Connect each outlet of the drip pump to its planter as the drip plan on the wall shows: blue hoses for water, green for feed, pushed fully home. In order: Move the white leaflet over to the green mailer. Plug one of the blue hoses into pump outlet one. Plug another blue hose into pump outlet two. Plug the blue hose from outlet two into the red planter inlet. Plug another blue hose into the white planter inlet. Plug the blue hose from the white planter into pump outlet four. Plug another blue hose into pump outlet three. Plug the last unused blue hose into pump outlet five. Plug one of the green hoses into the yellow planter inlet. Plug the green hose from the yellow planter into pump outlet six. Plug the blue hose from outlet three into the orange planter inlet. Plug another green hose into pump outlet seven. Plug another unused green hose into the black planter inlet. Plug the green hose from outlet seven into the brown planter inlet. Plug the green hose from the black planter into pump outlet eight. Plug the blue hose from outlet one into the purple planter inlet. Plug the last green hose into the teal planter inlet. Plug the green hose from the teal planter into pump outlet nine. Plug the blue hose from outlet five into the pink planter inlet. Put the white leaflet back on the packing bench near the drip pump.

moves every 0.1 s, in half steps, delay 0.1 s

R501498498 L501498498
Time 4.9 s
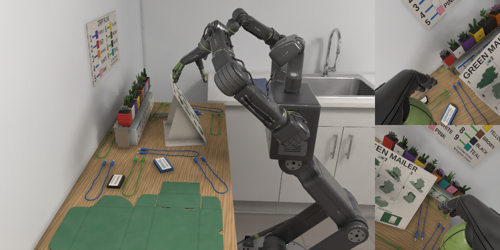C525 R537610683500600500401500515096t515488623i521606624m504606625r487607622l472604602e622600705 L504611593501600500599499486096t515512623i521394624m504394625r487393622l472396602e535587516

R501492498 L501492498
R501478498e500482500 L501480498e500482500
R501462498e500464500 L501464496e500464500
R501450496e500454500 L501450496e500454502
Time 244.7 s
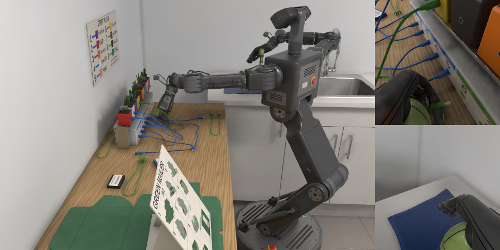C525 R608646794464591479449500586096t515488623i521606624m504606625r487607622l472604602e714609771 L460692689462589526517479596002t517466606i518443608m507455563r490457556l478458551e509627633

L490498502500488498500
L480498503499476496500
L476498503499472496500
L478498503499474496500
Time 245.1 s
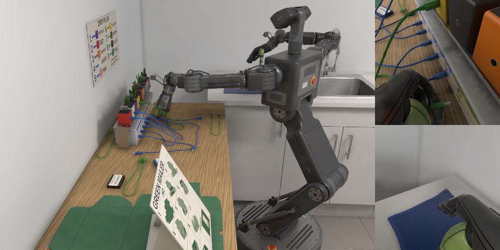C525 R607646794464591479449500586096t515488623i521606624m504606625r487607622l472604602e714609771 L456692689460590520503480598002t517466607i518443608m507455563r490457556l478458551e509628640

L484498502
L489496498502496500500
L496490499
L498488499
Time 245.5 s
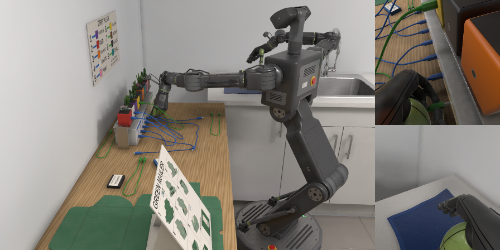C525 R608646794464591479449500586096t515488623i521606624m504606625r487607622l472604602e714609771 L454691690460590517496479598002t516466607i518443608m507455563r490457556l478458551e510628643

L498498499
L497508497
L495506497500498500500
L494496499
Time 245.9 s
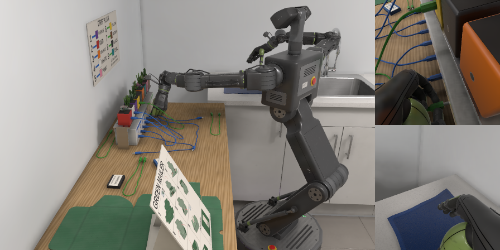C525 R608646794464591479449500586096t515488623i521606624m504606625r487607622l472604602e714609771 L453692690460590517495479598001t516466606i518443608m507455563r490457556l478458551e510629644

Lt502493497i501508496
Lt502492496i502509495
Lt502490495
Lt502489495i502511494
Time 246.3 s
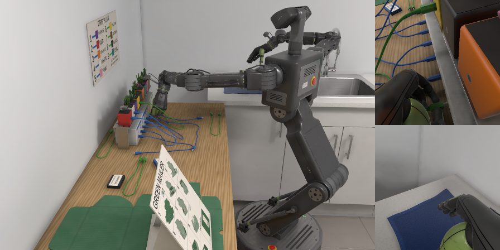C525 R608646794464591479449500586096t515488623i521606624m504606625r487607622l472604602e714608771 L453691690460590517495479598001t516465606i519443608m507455563r490457556l478458551e510628644

Lt502488494i502512493
Lt503486493i503514492
L493498497t504479487i505520486m500500501
L489498498500502500500t504476485i505522484
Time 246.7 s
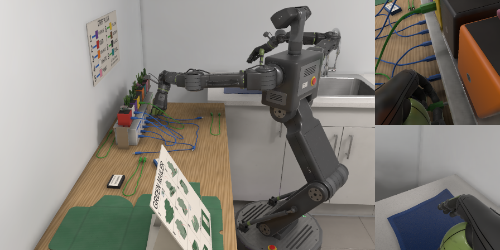C525 R608646794464591479449500586096t515488623i521606624m504606625r487607622l472604602e714608771 L453691690460590517495479598001t516465606i518444608m507455563r490457556l478458551e510629645

L485498499t504476484i505522483
L485498499m500500499
L485498499
L481498498
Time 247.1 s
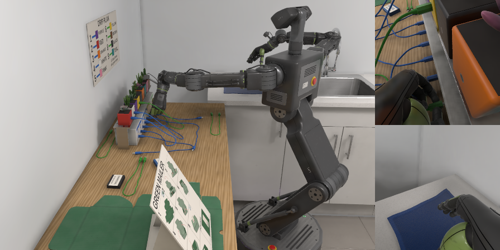C525 R608646794464591479449500586096t515488623i521606624m504606625r487607622l472604602e714608771 L452691690461590517495480598000t515464606i518443608m507455563r490457556l478458551e510629646

L479498499
L477496499
hold
L484494502
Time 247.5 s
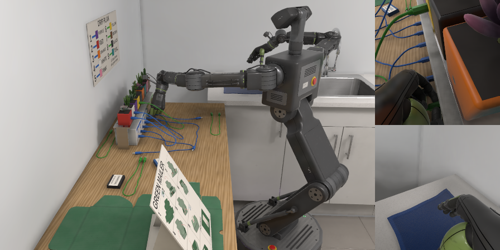C525 R608646794464591479449500586096t515488623i521606624m504606625r487607622l472604602e714608771 L450691690461590517495480598000t514463606i518443609m507455562r490457556l478458551e510629647

L484492502
L486492501500502502500
L494494499500506502500e498488492
L501496496500510502500t507478485i506524482
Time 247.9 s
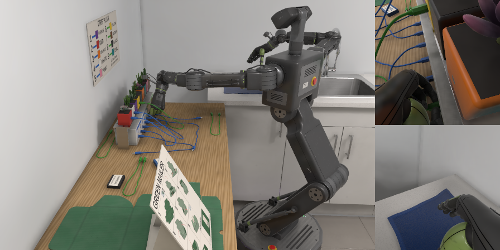C525 R608646794464591479449500586096t515488623i521606624m504606625r487607622l472604602e714608771 L450691690460590517497480598000t514463606i518443609m507455562r490457556l478458551e510628647

L501496496500508500500t505484490i504518488m500501503r500501502l501501501
Lt503496497i501504496m500502507r500501504l500501503
L500494498t502505501i499494499m500500508r500502508l500502504
Lt502507502i499493499m500500509r500501505
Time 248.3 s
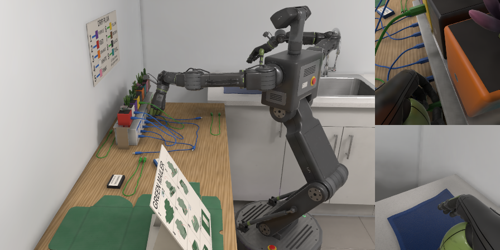C525 R608646794464591479449500586096t515488623i521606624m504606625r487607622l472604602e714608771 L450691690461590519501480598001t516465606i518441608m507457569r490459560l478459554e510628645

L500496498t502508502i499493500l501502505
Lt501503500i500497500m500500502r500500502l501501504
Lt500500499m500500501
L503498497500502500500i500501500r500500502
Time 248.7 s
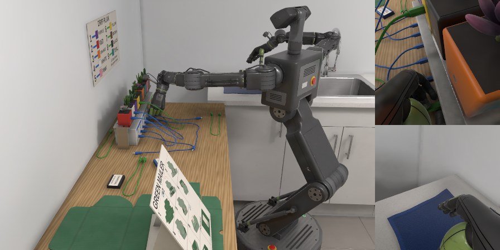C525 R607646794464591479449500586096t515488623i521606624m504606625r487607622l472604602e714609771 L450691690461590519501480598010t518471607i518435607m507456574r490459564l479461559e510627645

L508494498500504502500l500500501
L512490497501508504500r500501501
L516488496501510506500
L516488496499510506500
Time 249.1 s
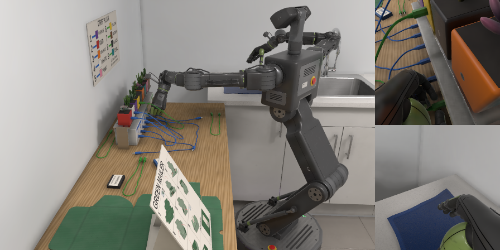C525 R607646794464591479449500586096t515488623i521606624m504606625r487607622l472604602e714609771 L452689690460589521506480598009t518470606i518436607m507457575r490460566l479461560e509626640

L510492498
hold
hold
hold
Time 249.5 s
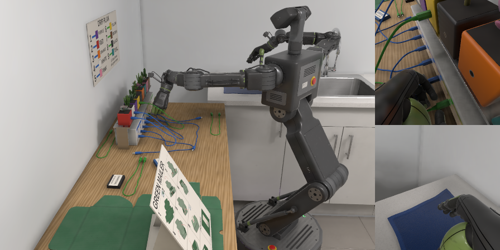C525 R607646794464591479449500586096t515488623i521606624m504606625r487607622l472604602e714609771 L453688690459589522509480598009t518470606i518436607m507457575r490460566l479461560e509626639

hold
hold
L501498496
hold
hold
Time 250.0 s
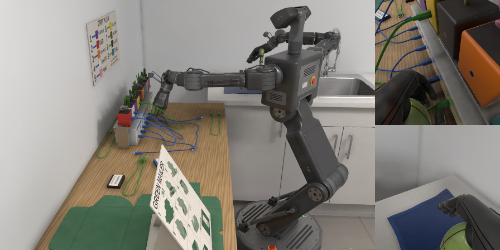C525 R607646794464591479449500586096t515488623i521606624m504606625r487607622l472604602e714609771 L453688690459589522509480598009t518470606i518436607m507457575r490460566l479461560e509626639

L501498498
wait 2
L530482495500510500500
L558466493498520500500
L570462492493532504500
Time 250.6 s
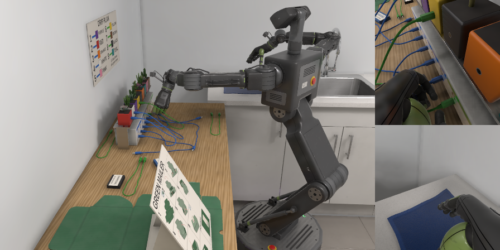C525 R607646794464591479449500586096t515488623i521606624m504606625r487607622l472604602e714609771 L459685690460589524516481597009t518470606i518436607m507457575r490460566l479461560e509624633

Re496496501 L570468492489542505500e501476452
L566472493487548507500
L562474494487548507500
L560476492487548505500
